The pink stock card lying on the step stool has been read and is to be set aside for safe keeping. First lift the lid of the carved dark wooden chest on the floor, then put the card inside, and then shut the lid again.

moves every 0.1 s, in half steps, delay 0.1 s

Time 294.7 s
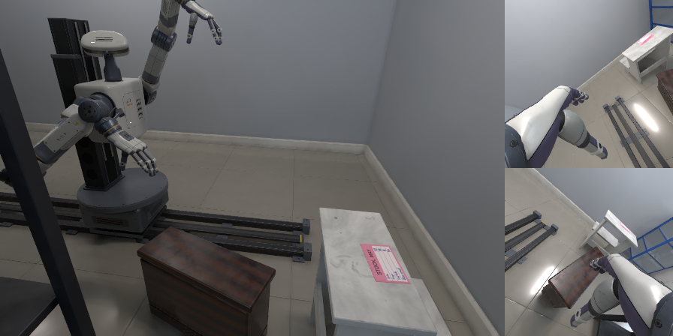C525 R406601461500600500599500485096t515488623i521606624m504606625r487607622l472604602e318602449 L454501543500600500401500515096t515512623i521394624m504394625r487393622l472396602e397499608

hold
B502500497
B506500488
B513500476
B520500463
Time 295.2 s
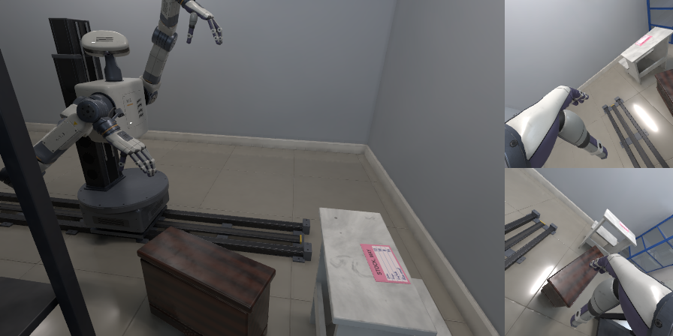C525 R405601460500600500599500483096t515488623i521606624m504606625r487607622l472604602e317602449 L454501540500600500401500517096t515512623i521394624m504394625r487393622l472396602e398499607

B527501452
B533502441
B538504433
B542506426
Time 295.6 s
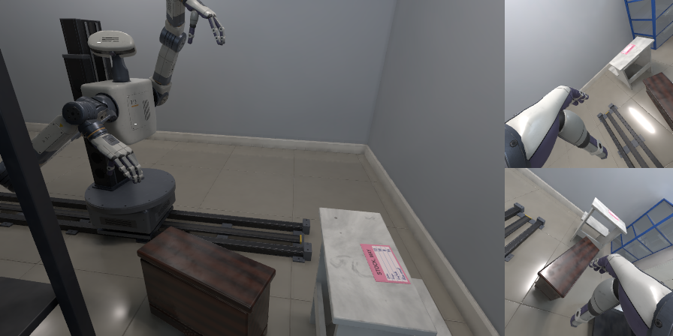C525 R398601449500600500595500469096t515488623i521606624m504606625r487607622l472604602e310602450 L458501521500600500405500531096t515512623i521394624m504394625r487393622l472396602e411499597

B544508422
B545511419
B545514417
B544517418
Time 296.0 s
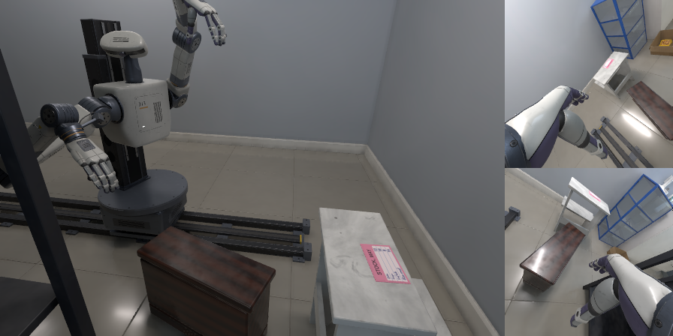C525 R385601437500600500586500449096t515488623i521606624m504606625r487607622l472604602e300602458 L460501494500600500414500552096t515512623i521394624m504394625r487393622l472396602e430499578

B540518423
B536519428
B531519434
B527517442
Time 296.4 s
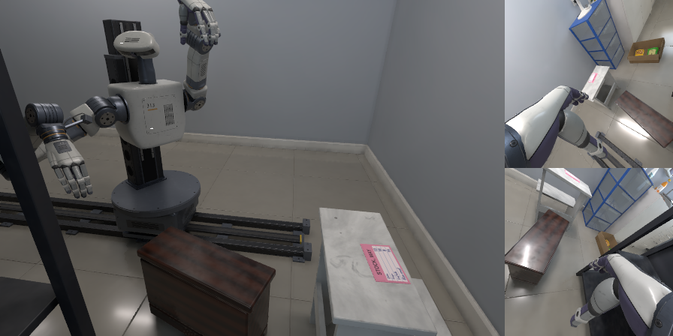C525 R372601432500600500572500431096t515488623i521606624m504606625r487607622l472604602e293602471 L457501472500600500428500569096t515512623i521394624m504394625r487393622l472396602e447499559

B521515453
B515513464
B510508476
B505504488
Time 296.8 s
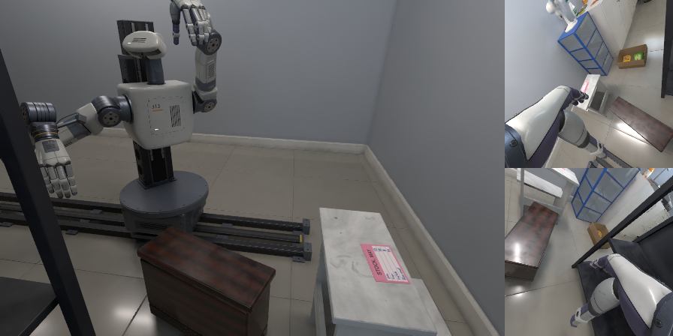C525 R363601433500600500563500422096t515488623i521606624m504606625r487607622l472604602e290602483 L453501461500600500437500578096t515512623i521394624m504394625r487393622l472396602e456499546

B502503492
B505505486
B511509474
B517516461
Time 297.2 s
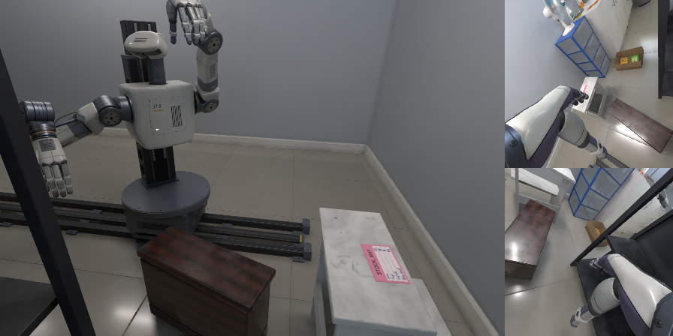C525 R360601433500600500559500419096t515488623i521606624m504606625r487607622l472604602e289602487 L451501457500600500441500581096t515512623i521394624m504394625r487393622l472396602e458499543

B521521449
B524526439
B526530431
B527534425
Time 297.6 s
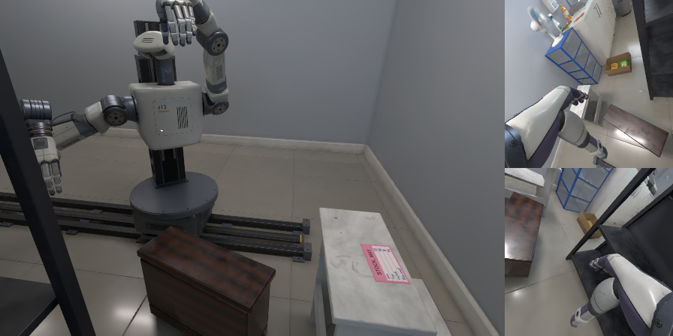C525 R351601439500600500545500411096t515488623i521606624m504606625r487607622l472604602e290602503 L445501447500600500455500589096t515512623i521394624m504394625r487393622l472396602e465499531

B527538420
B525541418
B523542418
B520542421
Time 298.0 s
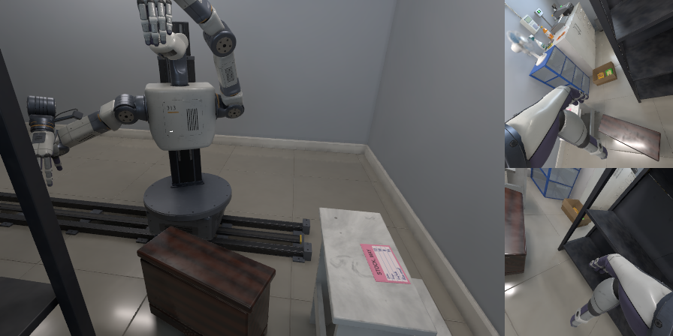C525 R342601450500600500526500404096t515488623i521606624m504606625r487607622l472604602e294602523 L436501439500600500474500597096t515512623i521394624m504394625r487393622l472396602e472499519

B517541424
B513538429
B510533438
B507529447
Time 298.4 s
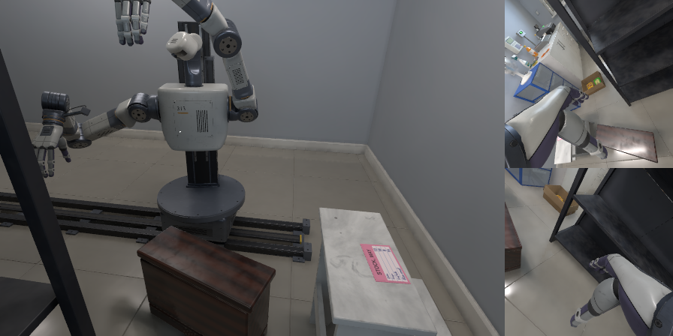C525 R336601469500600500503500400096t515488623i521606624m504606625r487607622l472604602e308602553 L425501437500600500497500600096t515512623i521394624m504394625r487393622l472396602e479499504

B504523458
B502517469
B501509482
hold
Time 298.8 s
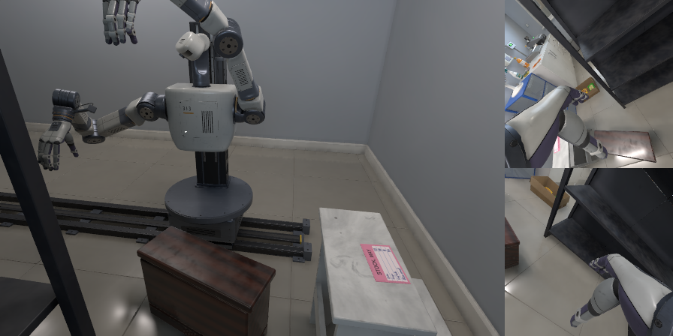C525 R335601478500600500494500400096t515488623i521606624m504606625r487607622l472604602e314602564 L420501438500600500506500600096t515512623i521394624m504394625r487393622l472396602e480499500

hold
hold
hold
hold
hold
